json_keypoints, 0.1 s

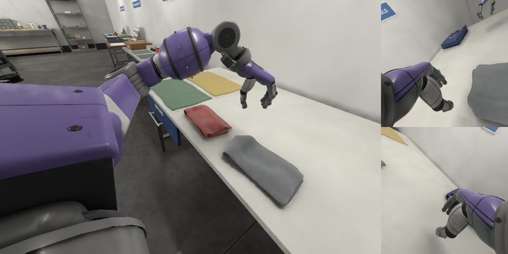R 556 -341 930, 13 6 -99, 90 42 14, 44, tips 15 17 124, 21 76 125, 4 76 126, -13 76 122. L 552 268 954, 11 -9 -99, -76 64 -14, 46, tips 15 -16 125, 21 -77 126, 4 -78 125, -12 -78 122. Base. Head 57 40. Camera 170 71 1170, 41 64 -65, 84 -54 0
{"right": {"points": [540.2, -348.5, 1048.5, 526.9, -354.5, 925.2, 584.2, -328.1, 934.2], "thumb": [15.1, 17.4, 124.5], "index": [21.3, 76.0, 125.4], "middle": [3.9, 76.1, 125.5], "ring": [-12.9, 76.4, 121.6]}, "left": {"points": [538.6, 278.6, 1073.3, 526.6, 289.4, 949.9, 576.6, 247.1, 959.0], "thumb": [15.1, -16.2, 124.6], "index": [20.9, -77.2, 125.7], "middle": [3.9, -77.5, 125.5], "ring": [-12.2, -78.2, 121.8]}, "base": [0.0, 0.0, 0.000], "head": [1.000, 0.701]}

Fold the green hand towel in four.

{"right": {"points": [540.1, -348.4, 1048.5, 526.8, -354.4, 925.2, 584.2, -327.9, 934.2], "thumb": [15.4, 17.8, 124.5], "index": [21.3, 75.6, 125.3], "middle": [3.9, 75.7, 125.5], "ring": [-12.9, 76.1, 121.6]}, "left": {"points": [538.5, 278.8, 1073.6, 526.4, 289.7, 950.2, 576.6, 247.3, 959.4], "thumb": [14.9, -15.7, 124.6], "index": [21.0, -77.8, 125.7], "middle": [3.9, -78.2, 125.5], "ring": [-12.2, -78.8, 121.7]}, "base": [-0.9, 8.5, 0.000]}
